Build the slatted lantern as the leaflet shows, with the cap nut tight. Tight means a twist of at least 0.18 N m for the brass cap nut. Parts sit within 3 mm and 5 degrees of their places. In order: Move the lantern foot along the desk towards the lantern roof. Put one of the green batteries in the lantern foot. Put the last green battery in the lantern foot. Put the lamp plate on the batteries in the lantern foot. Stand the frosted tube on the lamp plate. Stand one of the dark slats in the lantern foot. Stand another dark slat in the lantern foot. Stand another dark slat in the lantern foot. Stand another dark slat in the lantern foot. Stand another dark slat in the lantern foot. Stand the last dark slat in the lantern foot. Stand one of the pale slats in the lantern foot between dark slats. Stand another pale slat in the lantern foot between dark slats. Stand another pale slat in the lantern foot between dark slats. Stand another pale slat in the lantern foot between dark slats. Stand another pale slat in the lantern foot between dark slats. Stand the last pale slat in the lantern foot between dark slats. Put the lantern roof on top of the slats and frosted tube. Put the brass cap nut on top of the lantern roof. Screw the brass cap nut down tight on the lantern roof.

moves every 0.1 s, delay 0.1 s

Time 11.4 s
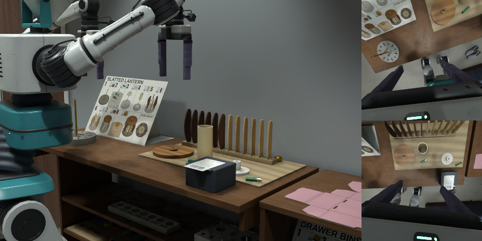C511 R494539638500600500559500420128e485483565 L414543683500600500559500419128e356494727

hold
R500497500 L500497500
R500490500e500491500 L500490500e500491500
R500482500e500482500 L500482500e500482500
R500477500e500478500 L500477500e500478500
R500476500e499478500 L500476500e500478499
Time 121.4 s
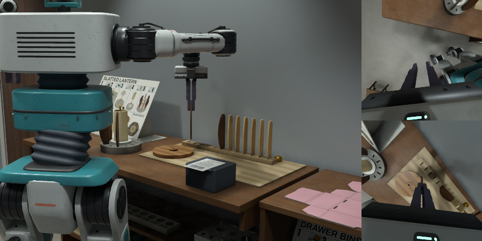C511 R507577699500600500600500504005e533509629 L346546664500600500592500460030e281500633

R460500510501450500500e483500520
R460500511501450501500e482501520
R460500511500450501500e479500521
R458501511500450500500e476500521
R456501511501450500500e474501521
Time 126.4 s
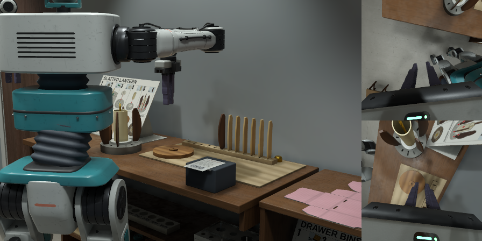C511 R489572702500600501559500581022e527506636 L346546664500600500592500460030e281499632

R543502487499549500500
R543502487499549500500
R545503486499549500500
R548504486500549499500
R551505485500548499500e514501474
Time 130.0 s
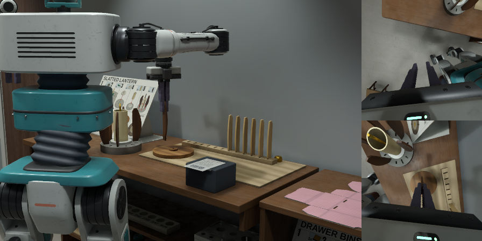C511 R479578694501600500588499547005e528508635 L346546664500600500592500460030e281499632

R443503507500468501500e468501528
R449505507500475501500e467500525
R460506505500485501500
R473507503500493500500
R487505502
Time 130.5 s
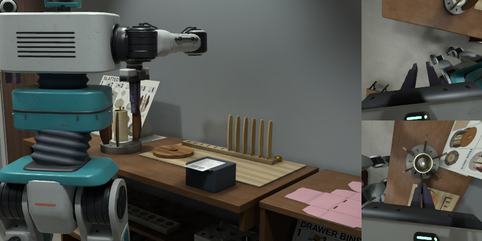C511 R452580698500600500557500582005e511509649 L346546664500600500592500460030e281499632

hold
hold
hold
R500501500
R500503500
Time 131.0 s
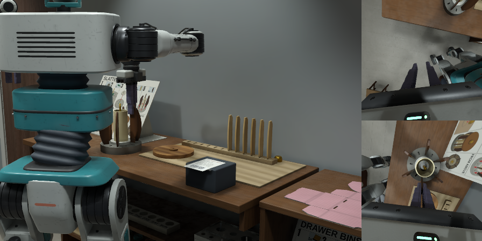C511 R450581698500600500556500583005e509510651 L346546664500600500592500460030e281499632

R501506500
R501508500
R500510500
R500510500
R500510500500500500500
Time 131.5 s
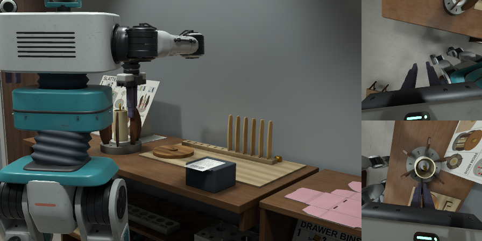C511 R450585698500600500556500583005e509512650 L346546664500600500592500460030e281499632

R500508500
R500505500
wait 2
R500501500500500500510
R500501500500500500507
hold
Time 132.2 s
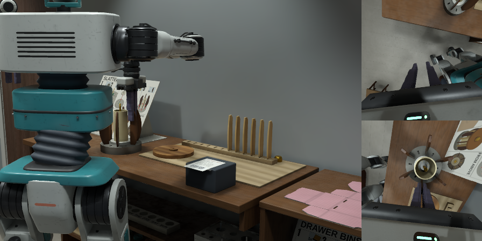C511 R450588698499600500556500583005e509513650 L346546664500600500592500460030e281499632

hold
hold
hold
hold
hold
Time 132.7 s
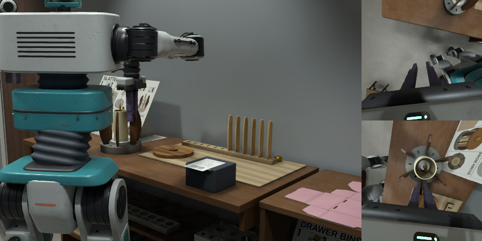C511 R450588698499600500556500583012e509514650 L346546664500600500592500460030e281499632

hold
hold
hold
hold
hold
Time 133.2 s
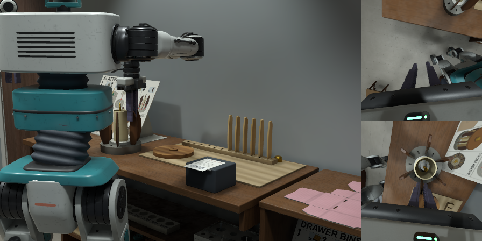C511 R450588698499600500556500583012e509514650 L346546664500600500592500460030e281499632

R500487500500500500510
R500474500
R501470500
R503472499e503484499 Le500501500
R513478497500501500500
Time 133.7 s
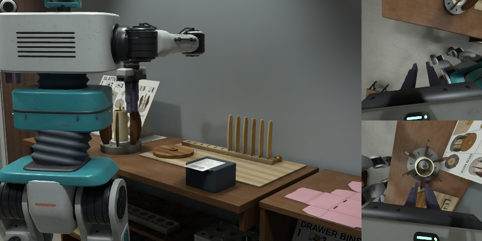C511 R451578698499600500556500583022e509510650 L346546664500600500592500460030e281499632

R525484495500504500500
R541490493500512500500
R554495491499521500500
R560499489499529500500e536497468
R562502488499534500500
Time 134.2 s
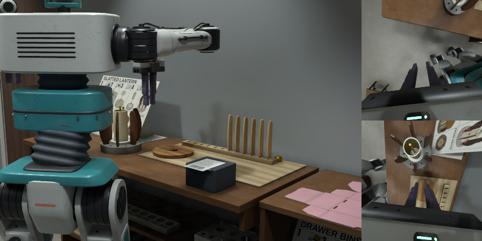C511 R471571694499600501574500567022e521506641 L346546664500600500592500460030e281499632

R562503489500538500500
R562504489500540499500
R563504489499541499500
R563504489499542500500e518499469
R562504488499540500500
